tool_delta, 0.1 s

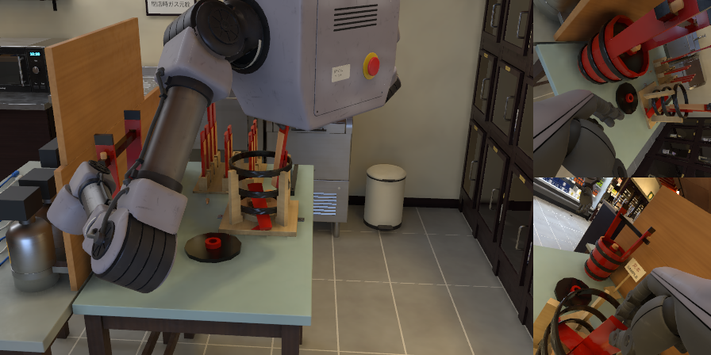R 57 497 1714, -19 98 -8, -85 -21 -49, 3, tips 15 36 124, 21 55 125, 5 54 125, -12 43 55, -28 40 51. L -229 509 1109, 87 8 49, 41 -67 -62, 96, tips 15 12 123, 26 -105 124, 5 -106 125, -16 -106 122, -40 -102 103. Base. Camera 795, 0 37 93, 100 0 0

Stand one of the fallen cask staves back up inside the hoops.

R501495499500500500497t505537480i498480490m500481489r500499501l500500500 L500500500t500500500i500500500m500500500 B500500500
